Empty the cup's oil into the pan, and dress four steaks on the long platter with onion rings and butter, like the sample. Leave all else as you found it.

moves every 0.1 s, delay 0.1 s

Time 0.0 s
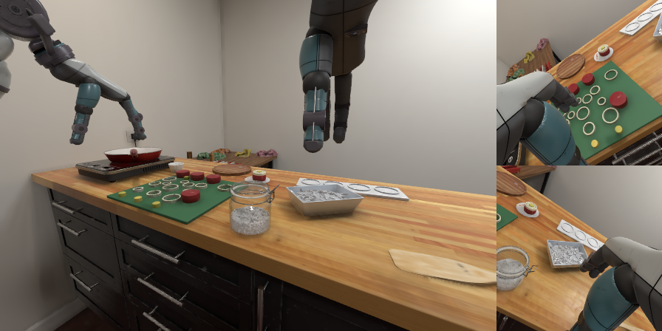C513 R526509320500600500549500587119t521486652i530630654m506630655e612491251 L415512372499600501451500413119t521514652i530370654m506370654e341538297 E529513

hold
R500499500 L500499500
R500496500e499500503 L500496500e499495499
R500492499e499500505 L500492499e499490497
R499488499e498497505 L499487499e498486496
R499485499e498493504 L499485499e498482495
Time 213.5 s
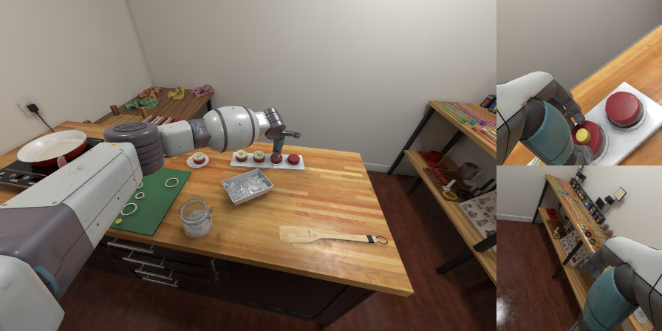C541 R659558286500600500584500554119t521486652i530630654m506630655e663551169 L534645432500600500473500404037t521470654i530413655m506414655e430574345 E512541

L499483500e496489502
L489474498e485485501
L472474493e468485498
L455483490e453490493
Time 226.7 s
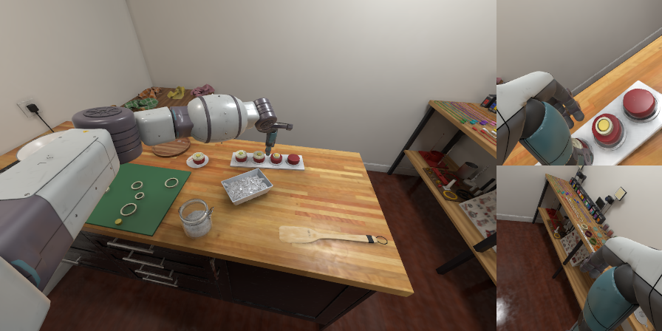C541 R659558286500600500584500554119t521486652i530630654m506630655e663551169 L521634429500600501475501403047t521475653i530407655m506409654e416563344 E512541

L444500485499497500500e449497482
L445500485499497500500e451496480
L445501484499497500500e453497478
L444499485499497500500e454496476
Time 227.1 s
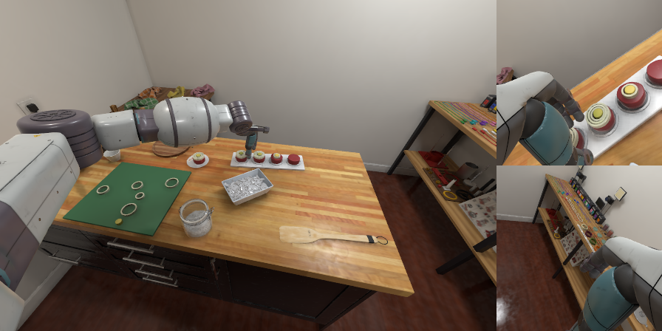C541 R659558286500600500584500554119t521486652i530630654m506630655e663551169 L499635422500600501480501402047t521475653i530408655m506408654e395563336 E512541

L444500485499497500500e456496475
L444502484499497500500e457496473
L445501485499497500500e459495471
L445499485499497501500e461494470
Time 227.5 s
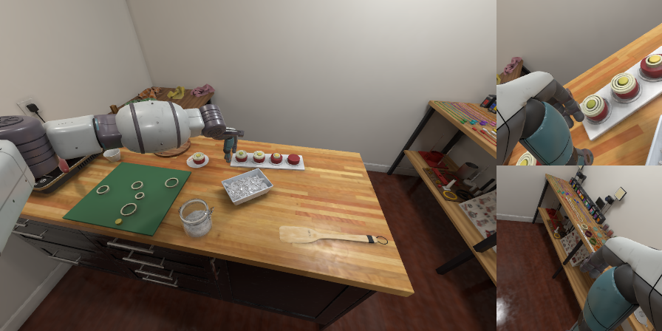C541 R659558286500600500584500554119t521486652i530630654m506630655e663551169 L476634416501600500484500401047t521475653i530408655m506408654e377561326 E512541

L445500485500497501500e462494468
L444501484500496500500e463495467
L444500485499496500500e465494465
L445500485499497500500e467495464
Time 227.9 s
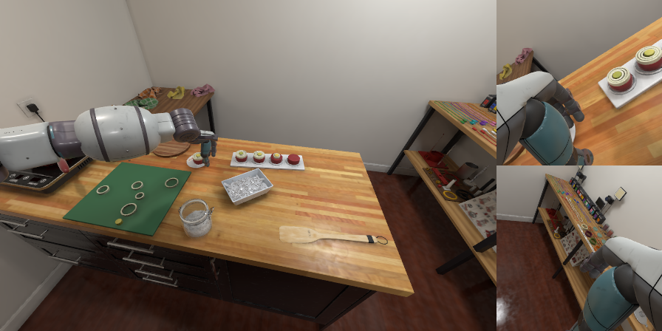C541 R659558286500600500584500554119t521486652i530630654m506630655e663551169 L454634410500600501488501401047t521475653i530408655m506408654e361559313 E512541

L445498485500497500500e469493463
L444501484499497500500e471493463
L444500485499497500500e473492463
L445500485500497500500
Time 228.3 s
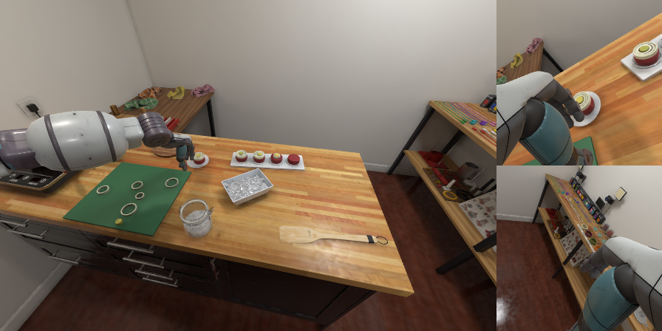C541 R659558286500600500584500554119t521486652i530630654m506630655e663551169 L431635403500600500493500400047t521475653i530408655m506408654e348556298 E512541

L445501484500496500500
L444499485500496500500
L444500485500497500500
L444501484499497500500
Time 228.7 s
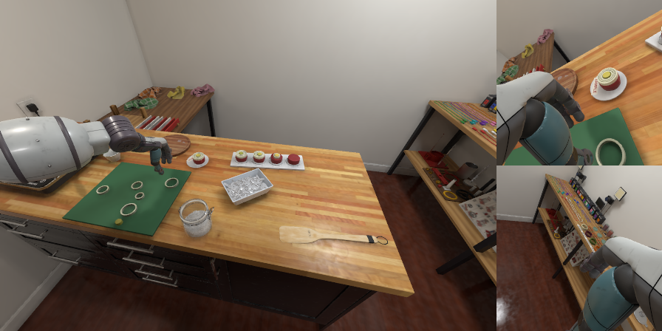C541 R659558286500600500584500554119t521486652i530630654m506630655e663551169 L409634397500600500498500400047t521475653i530408655m506408654e338554282 E512541

L446501484499497500500
L449506486500497500500
L455514488500497501500
L471520492
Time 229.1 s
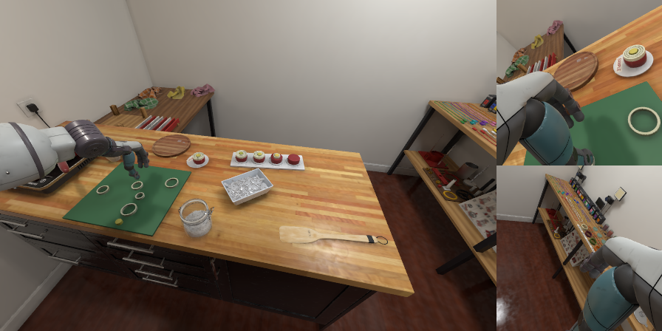C541 R659558286500600500584500554119t521486652i530630654m506630655e663551169 L387635391500600500502500400047t521475653i530408655m506408654e332551268 E512541

L487521496
L497515499
hold
hold
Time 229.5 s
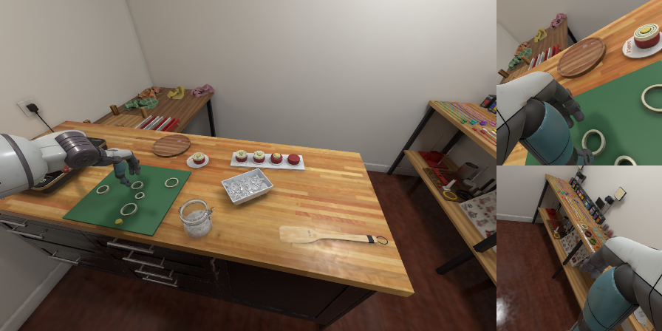C541 R659558286500600500584500554119t521486652i530630654m506630655e663551169 L379643388500600500503500400047t521475653i530408655m506408654e331551264 E512541

hold
L500500500
L500505501
L500512501
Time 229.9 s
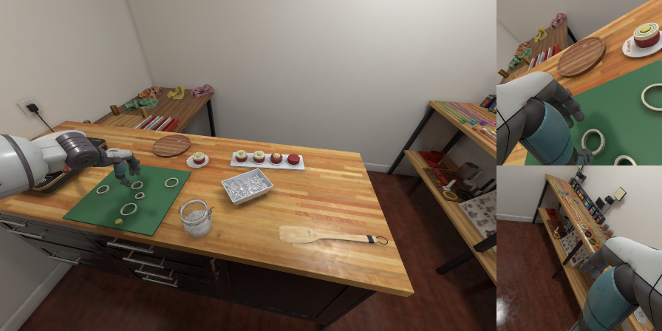C541 R659558286500600500584500554119t521486652i530630654m506630655e663551169 L379643389500600500503500400047t521475653i530408655m506408654e331551265 E512541

L500518500
L500519500
L500516500
L500512500
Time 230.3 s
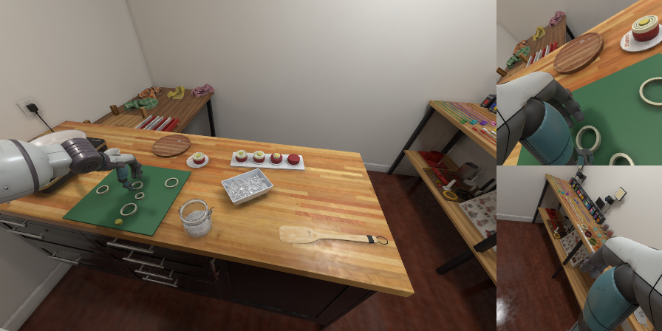C541 R659558286500600500584500554119t521486652i530630654m506630655e663551169 L379648388500600500503500400047t521475653i530408655m506408654e332552266 E512541

L500507500
hold
hold
Lt501498500i500502500m500502500
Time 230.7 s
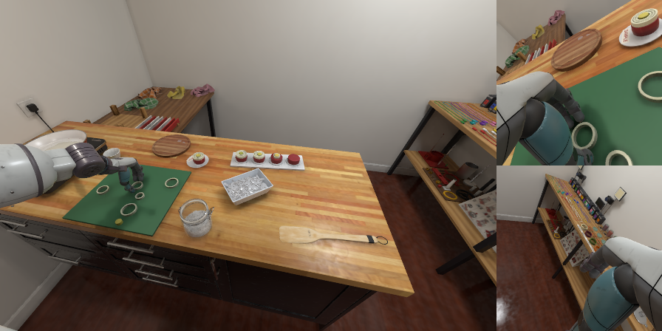C541 R659558286500600500584500554119t521486652i530630654m506630655e663551169 L379652389500600500503500400047t521475653i530408655m506408654e332553267 E512541

L500501500501500500500t501495500i500505500m500505500
hold
Li500505500m500505500
Lt500502500i499500500m500505500
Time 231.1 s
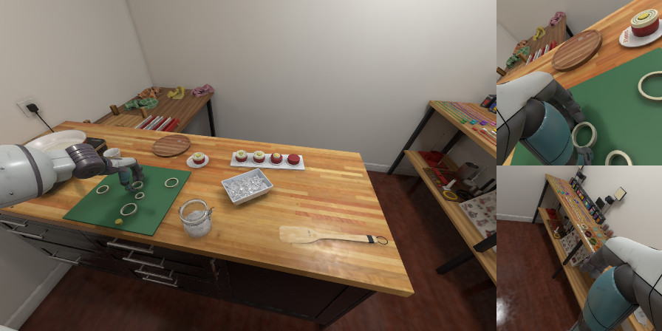C541 R659558286500600500584500554119t521486652i530630654m506630655e663551169 L379652389500600501503501400041t522472653i530411655m506412654e332553267 E512541

Lm500505500
Lm500505500
L500501500m500505500
Lm500505500
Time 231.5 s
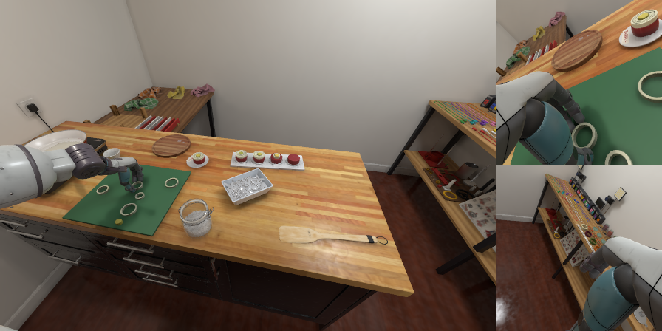C541 R659558286500600500584500554119t521486652i530630654m506630655e663551169 L379652389500600501503501400039t521474653i529411655m506418654e332553267 E512541

Lt500497500i500502500m500500499
Lt500495500i500503500
L500495500t500494500i500504500m500499500
L500485500m500501500
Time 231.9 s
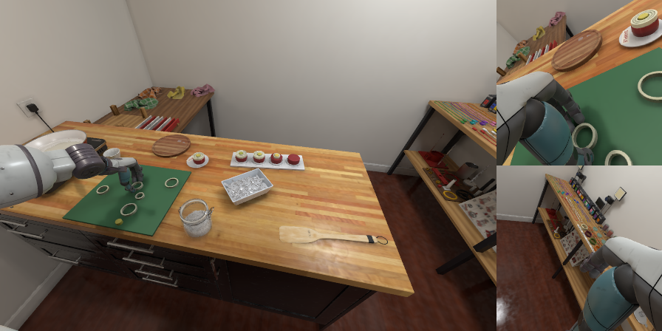C541 R659558286500600500584500554119t521486652i530630654m506630655e663551169 L379652389500600501503501400038t522474653i529412655m506419654e332553267 E512541

L504471502i500503499m500503499
L512459504499501499500
L526460508
L541472512498502499500t500495499i500503500m500502500e507499521
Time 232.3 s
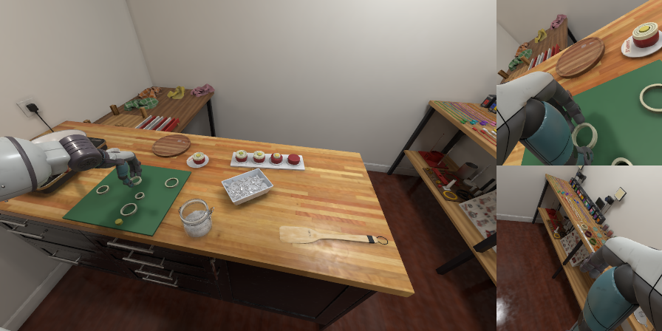C541 R659558286500600500584500554119t521486652i530630654m506630655e663551169 L381642389500600501503501400036t521473653i529413654m506419654e332551265 E512541

L551488516498503499500
L556495519498504499500
L557500517497504499500
L556500516497503499500
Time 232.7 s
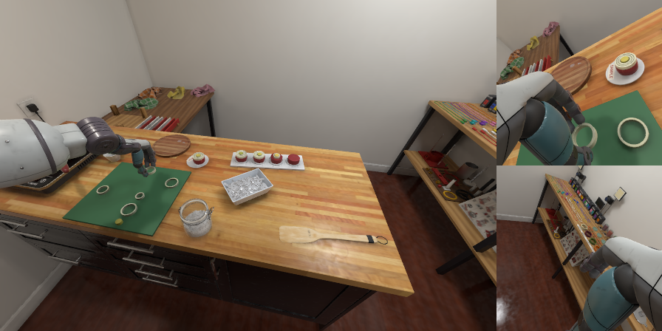C541 R659558286500600500584500554119t521486652i530630654m506630655e663551169 L400634395502600498499498400036t521472653i529414655m506420654e336552276 E512541

L555499516498503499500
L555500516499503499500e524506539
L555501517498503499500e526505539
L556500517498503499500e529503540
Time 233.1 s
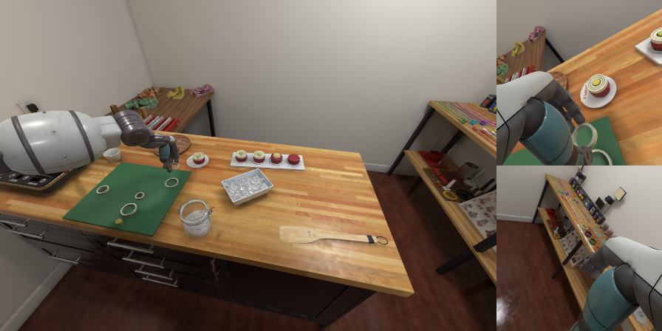C541 R659558286500600500584500554119t521486652i530630654m506630655e663551169 L422634401503600495495495400035t521472653i529414655m506420654e344555293 E512541

L556501517498504499500e530504539
L556500517499504499500e532505537
L555500516498503499500e534506536
L555498516498503499500e536505535
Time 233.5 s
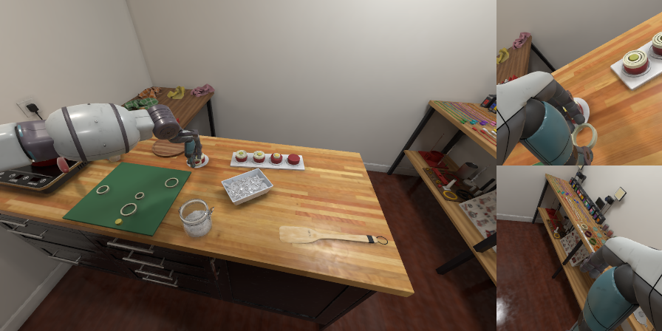C541 R659558286500600499584500554119t521486652i530630654m506630655e663551169 L445635408504600491490492401035t521472653i529414655m506420654e357557308 E512541

L555500516498503499500e537505534
L556501517499503498500e539505532
L556500517499503498500e541504530
L556499516498503499500e543503529
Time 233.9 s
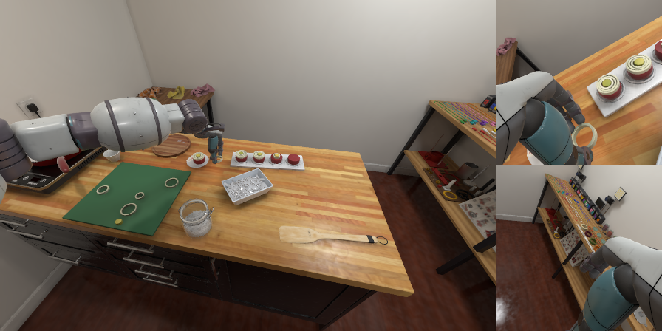C541 R659558286500600499584500554119t521486652i530630654m506630655e663551169 L467635414505599488486489402035t521472653i529414655m506420654e372559323 E512541

L555500515498503499500e544504528
L555501516499503499500e545505526
L555499517499504499500e547504523
L555499517499504499500e550503522
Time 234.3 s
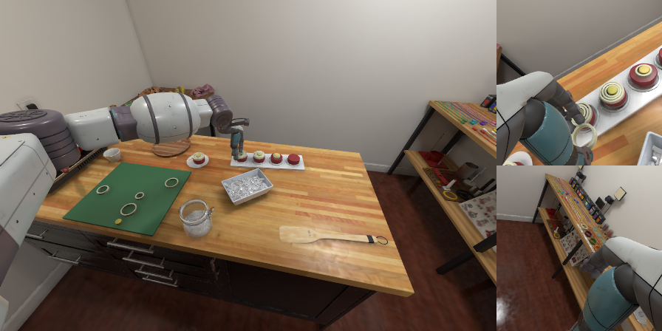C541 R659558286500600499584500554119t521486652i530630654m506630655e663551169 L490635421506599485481486403035t521472653i529414655m506420654e390561334 E512541

L555500516498503498500e551503520
L555501516499503498500e552504518
L556500516499503499500e554504515
L555499516499503499500e557504513
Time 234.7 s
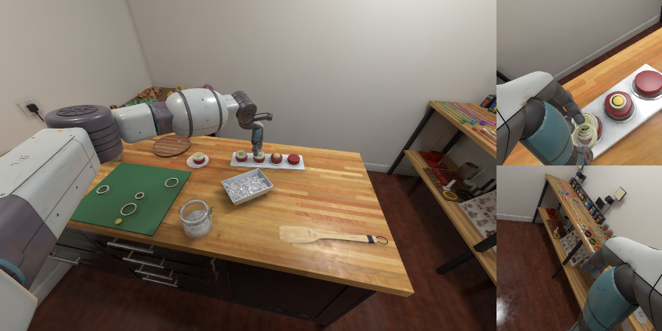C541 R659558286500600499584500554119t521486652i530630654m506630655e663551169 L512635428507598481476483404035t521472653i529414655m506420654e411562342 E512541

L547504514499502499500e550506509
L532511510500502499500e536508504
L516516505e520509501
L505515502e508507499
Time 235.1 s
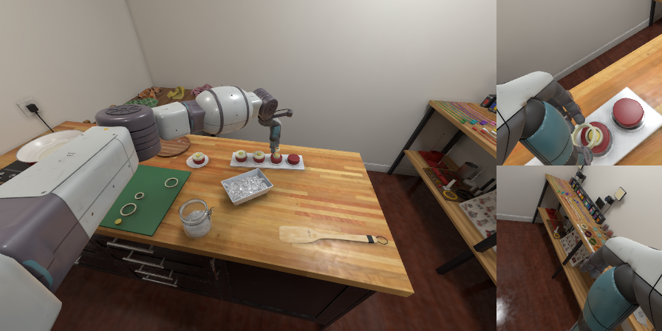C541 R659558286500600499584500554119t521486652i530630654m506630655e662551169 L531636433507597479472481406035t521472653i529414655m506420654e431564346 E512541

L500511500e502505500
hold
hold
L500499501
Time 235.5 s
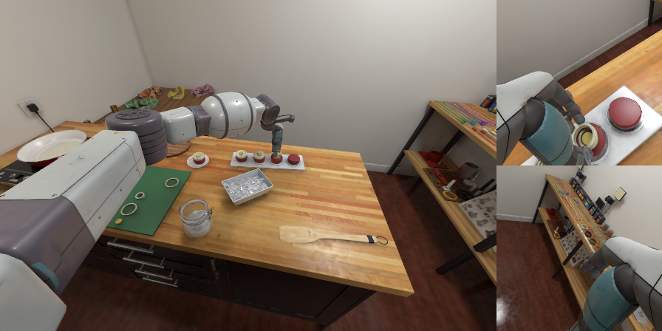C541 R659558286500600499584500554119t521486652i530630654m506630655e663551169 L533641434507598479472482406035t521472653i529414655m506420654e434567346 E512541

hold
hold
hold
L499501501
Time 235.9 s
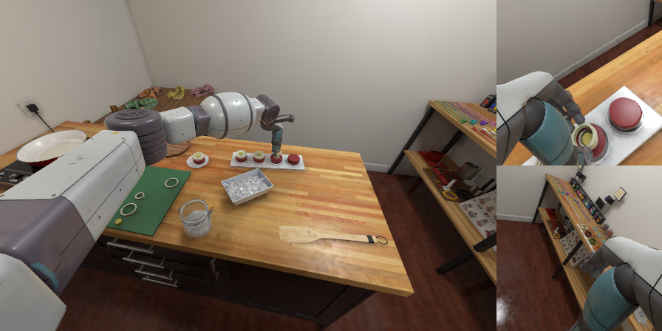C541 R659558286500600500584500554119t521486652i530630654m506630655e663551169 L532641434507598480472482406035t521472653i529414655m506420654e434566346 E512541

L499503502
L500504501499500500500
L500503500
L500502499
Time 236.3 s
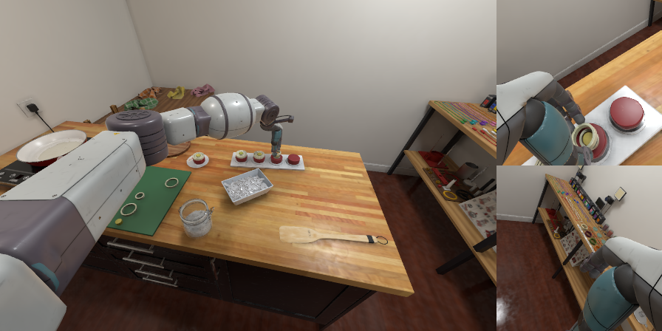C541 R659558286500600500584500554119t521486652i530630654m506630655e663551169 L532642434507598479472482406035t521472653i529414655m506420654e434567346 E512541

L499501498
L501500498
L502500498
L502500498502500500500
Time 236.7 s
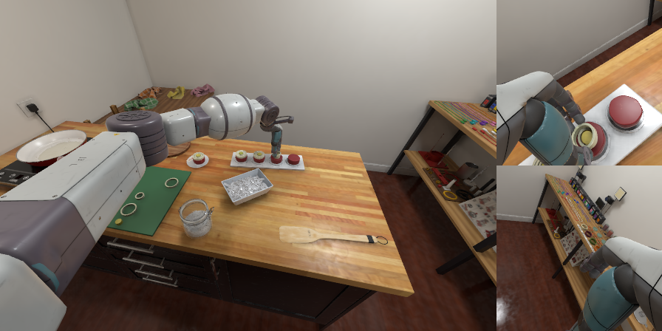C541 R659558286500600500584500554119t521486652i530630654m506630655e663551169 L532642434507597479472482406035t521472653i529414655m506420654e434567346 E512541

L501501497504500501500
L500501497506500502500
L501501496508500503500
L501502497508500503500
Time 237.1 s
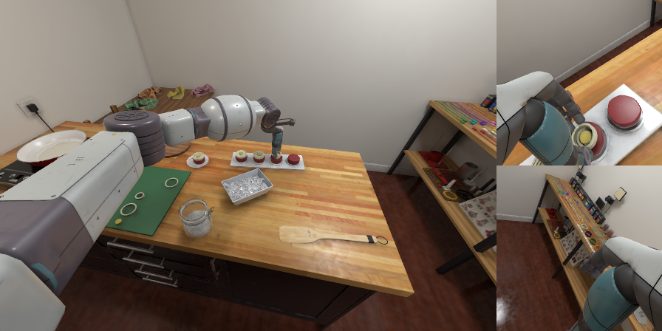C541 R659558286500600500584500554119t521486652i530630654m506630655e663551169 L533643433506599485472487405035t521472653i529414655m506420654e431567346 E512541

L502503497508500503500
L501503497507500503500
L501502497507500503500
L500502500505500502500
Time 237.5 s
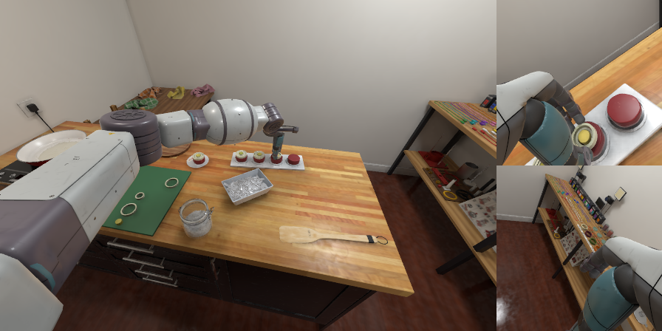C541 R659558286500600500584500554119t521486652i530630654m506630655e663551169 L533643432502600495473496404035t521472653i529414655m506420654e430567346 E512541

L500502501503500501500
L499502503
hold
hold
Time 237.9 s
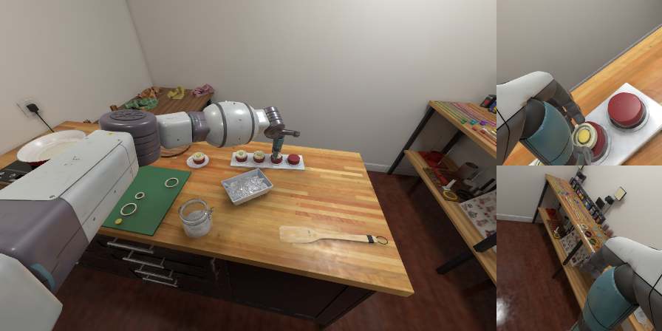C541 R659558286500600500584500554119t521486652i530630654m506630655e663551169 L533644432500600500473500404035t521472653i529414655m506420654e430567346 E512541

hold
L500500500t500496499m500501500
L500501500t500499500i500501500
Lt500501500i500499500m500499500
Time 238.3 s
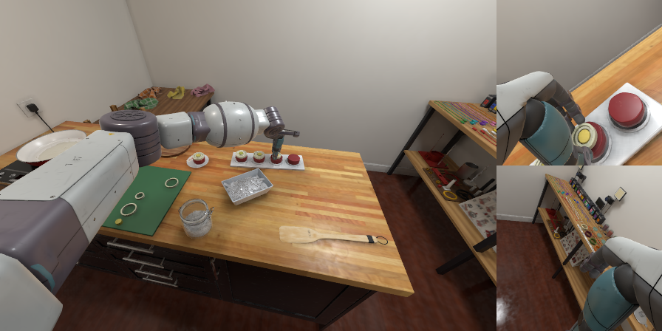C541 R659558286500600500584500554119t521486652i530630654m506630655e663551169 L533644433500600500473500404035t521472653i529414655m506420655e430567346 E512541

hold
Lt500501500i500499500m500499500
L500497500t500501500i500499500m500499500
L499488500t500503500i500497500m500497500e498491501
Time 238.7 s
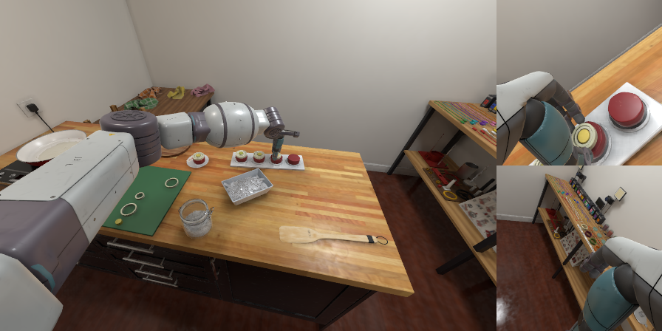C541 R659558286500600500584500554119t521486652i530630654m506630655e663551169 L533645433500600500473500404038t521474653i529412655m506419655e430567346 E512541

L496478498t500506500i500494500m500491500e492486501
L482474491500498500500t500509500i500491500m500486500e477484499
L466479483500495500500t500507500m500488500e461487495
L453487477500494500500t500503500e450491490
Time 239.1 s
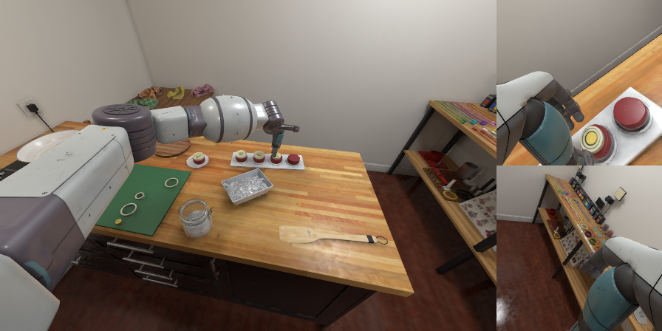C541 R659558286500600500584500554119t521486652i530630654m506630655e663551169 L530638431500600500474500404051t521479653i530406655m506410655e426563346 E512541

L448495474499493500500t500499500e447495487
L446500473499493500500e447497484
L446502473499493500500e449498482
L446499474499493501500e450496479
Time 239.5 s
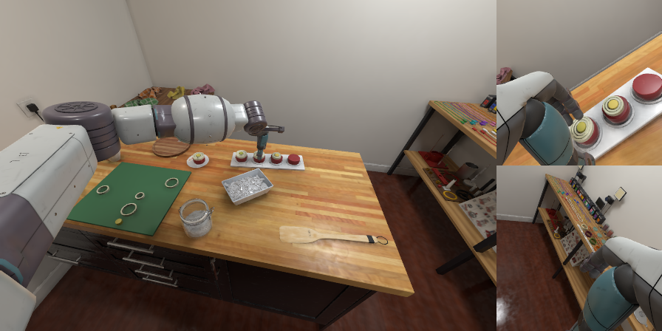C541 R659558286500600499584500554119t521486652i530630654m506630655e663551169 L511634421501600501483501401058t521481653i530403655m505403655e405560341 E512541

L446501473499493501500e452497477
L446502472499493501500e453497475
L446501473499493500500e454496473
L445501473499493500500e455496471
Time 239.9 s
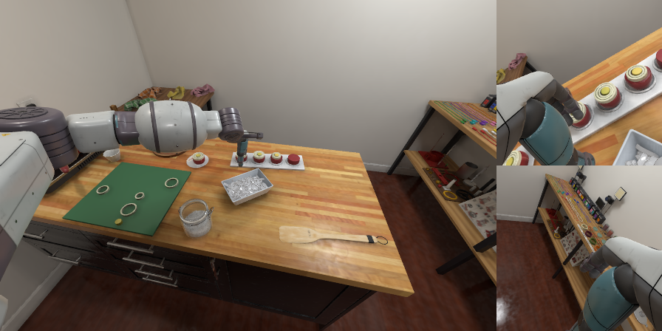C541 R659558286500600500584500554119t521486652i530630654m506630655e663551169 L489634411500600501492501400058t521481653i530403655m505403655e385559332 E512541

L445501473499493500500e457497469
L446500473499493501500e458497467
L447500473499493501500e460496465
L446501473499493501500e461496463
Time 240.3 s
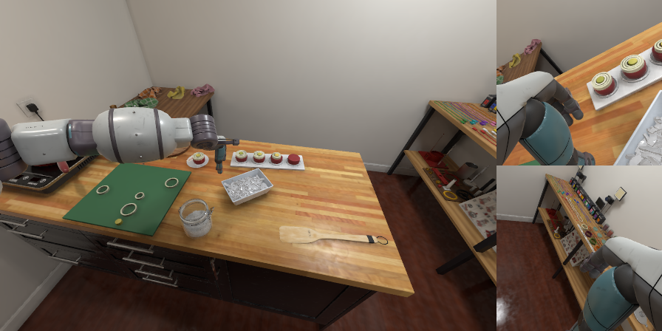C541 R659558286500600500584500554119t521486652i530630654m506630655e663551169 L468634400501600501502501400058t521481653i530403655m505403655e367558319 E512541

L446501473499493500500e463495461
L446501473499493500500e464494459
L447500473499493500500
L447500473499493500500
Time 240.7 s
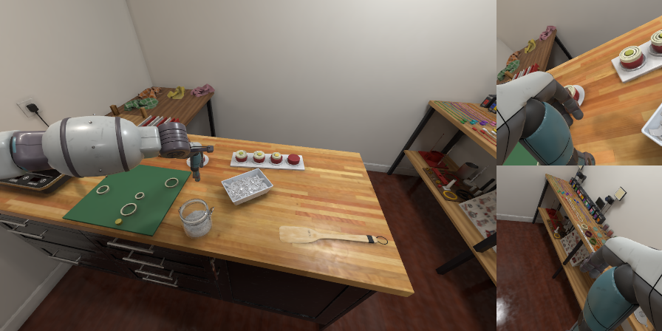C541 R659558286500600500584500554119t521486652i530630654m506630655e663551169 L446634389500600500512500401058t521481653i530403655m505403655e352556303 E512541

L447500473499493501500
L446500473500493501500
L447500473500493500500
L447501473500493500500
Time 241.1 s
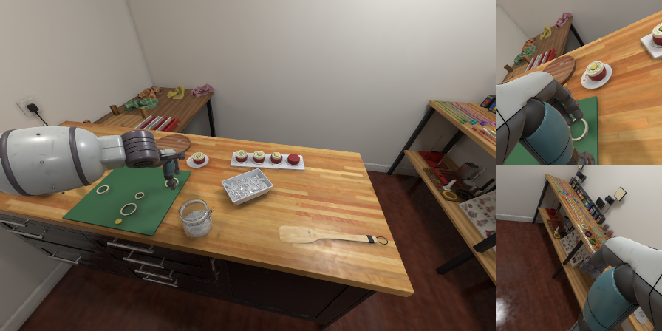C541 R659558286500600500584500554119t521486652i530630654m506630655e663551169 L425634378500600500522500402058t521481653i530403655m505403655e339554284 E512541

L447500474499493500500
L447500473499493500500
L447501474500493500500
L450506474500493501500
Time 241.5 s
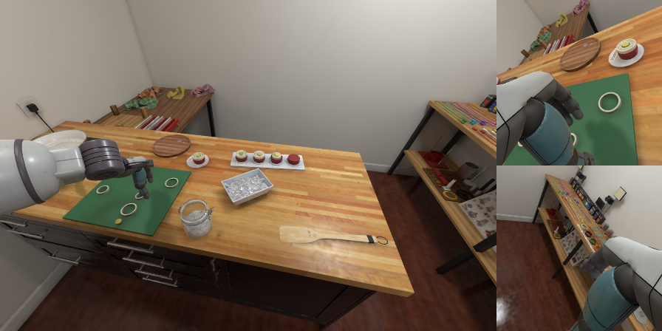C541 R659558286500600500584500554119t521486652i530630654m506630655e663551169 L403634367501600500531500405058t521481653i530403655m505403655e331550263 E512541

L456513477499494501500
L471519485499496500500
L486522494e498503494
L497516499
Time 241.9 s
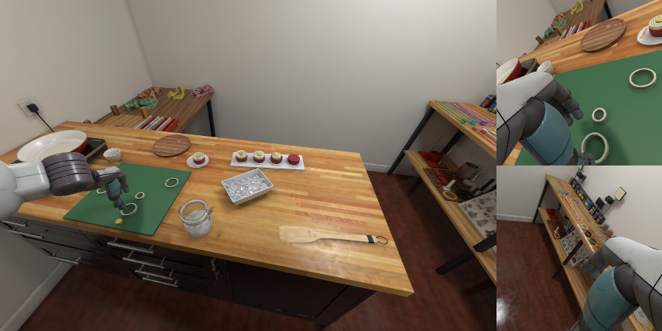C541 R659558286500600500584500554119t521486652i530630654m506630655e663551169 L386639358500600500539500408058t521481653i530403655m505403655e327546248 E512541

hold
hold
hold
hold
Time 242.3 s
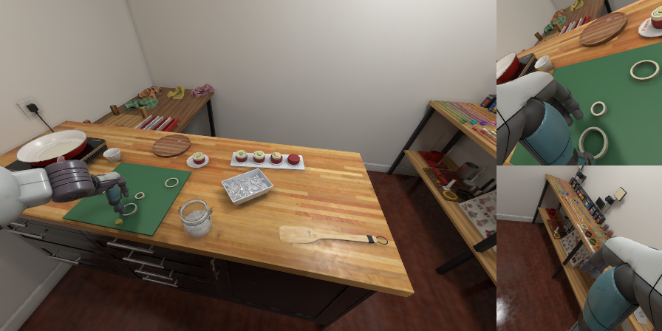C541 R659558286500600499584500554119t521486652i530630654m506630655e663551169 L385643357500600499539499408058t521481653i530403655m505403655e327548248 E512541

hold
L500508501
L500516501
L500521500
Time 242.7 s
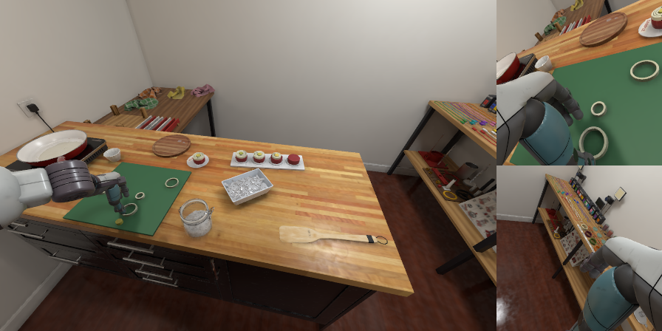C541 R659558286500600500584500554119t521486652i530630654m506630655e663551169 L385644358500600500539499408058t521481653i530403655m505403655e327548248 E512541

L501519500
L500514499
L500509500
hold
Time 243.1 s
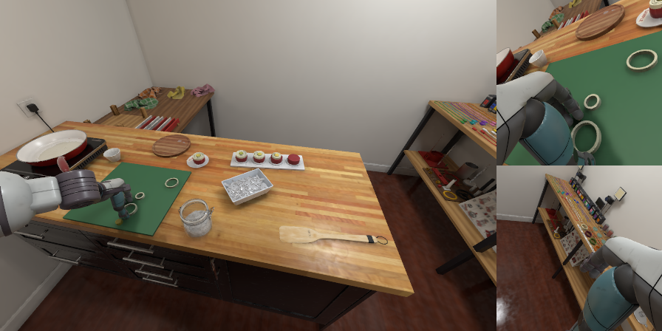C541 R659558286500600500584500554119t521486652i530630654m506630655e663551169 L385651357500600499539499408058t521481653i530403655m505403655e328549251 E512541

hold
hold
hold
L500501500500500500500t500496500i501504500m500504500
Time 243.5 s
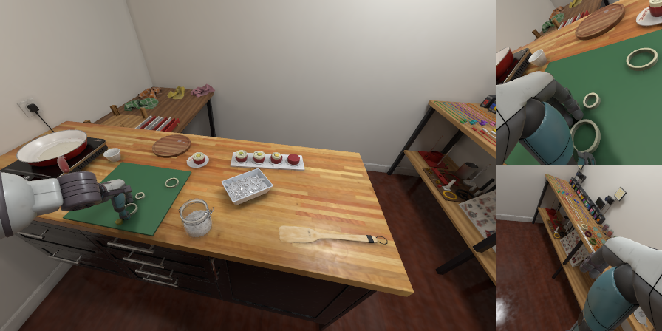C541 R659558286500600500584500554119t521486652i530630654m506630655e663551169 L385652358500600500539500408058t521481653i529403655m505403655e328549252 E512541

L500501500501500501500t500495500i500506500m500505500
Lt500495500m500505500
Lt501500500i500502500m500505500
Lt501501500m500505500
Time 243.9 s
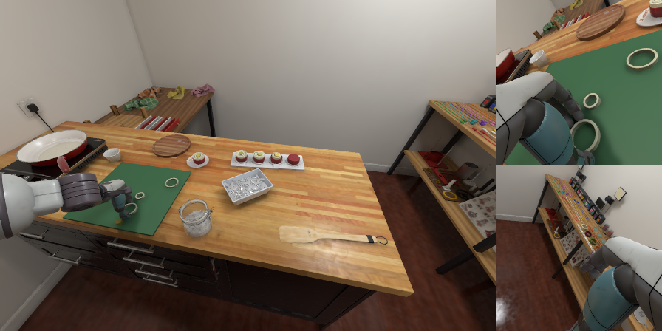C541 R659558286500600500584500554119t521486652i530630654m506630655e663551169 L385652357500600501539501408051t521478653i530406655m506408655e328549252 E512541

Lm500505500
Lm500506500
Lt500497500i500503500m500501500
Lt500494499i500504499m500500499
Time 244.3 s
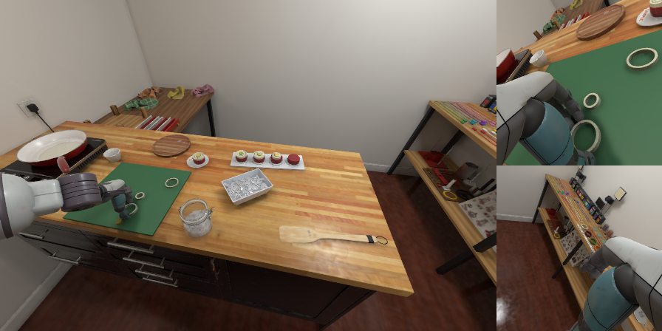C541 R659558286500600500584500554119t521486652i530630654m506630655e663551169 L385652358500600501539501408050t522480653i530406655m505413655e328549252 E512541

hold
Lt500494499i500504499m500501499
L500494500m500502500
L500483500
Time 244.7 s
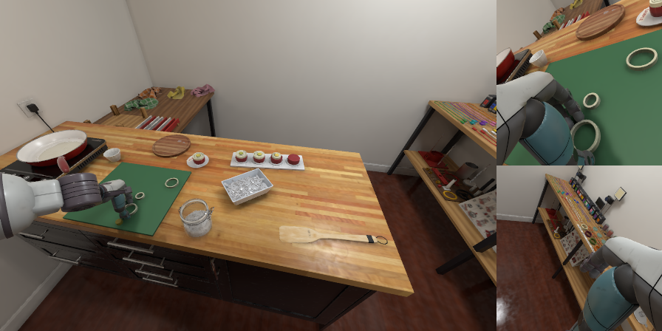C541 R659558286500600500584500554119t521486652i530630654m506630655e663551169 L385652357500600501539501408048t521478653i530408654m505412654e328549252 E512541

L505469503
L513458507499502499500
L526460513499504499500
L539473521498505499500
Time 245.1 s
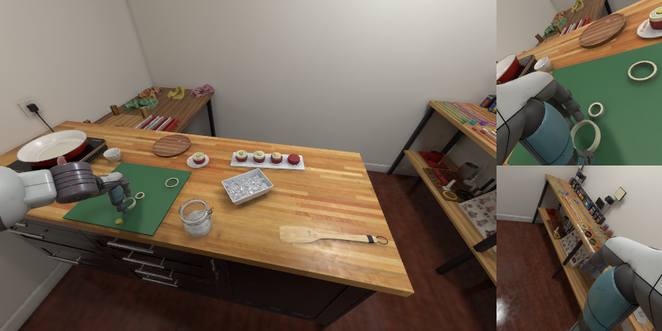C541 R659558286500600500584500554119t521486652i530630654m506630655e663551169 L388639359500600500538500407047t521478653i530408654m505413655e328548251 E512541

L550487526498506499500
L554494530498507499500
L553496529498507499500
L553497528498507498500e520506552
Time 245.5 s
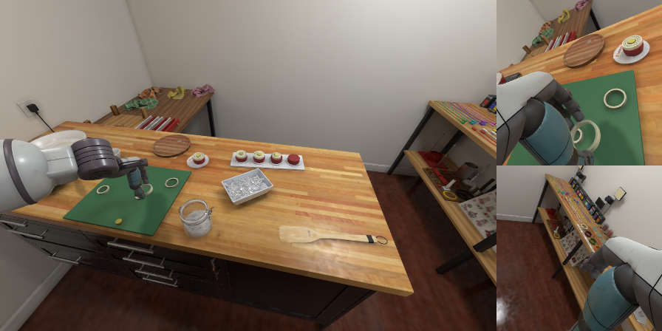C541 R659558286500600499584500554119t521486652i530630654m506630655e663551169 L405633368501600498531498405047t521478653i530408654m505413655e331550265 E512541

L553496527499507498500
L553496528499507499500
L553497527499507499500
L553498528499507498500
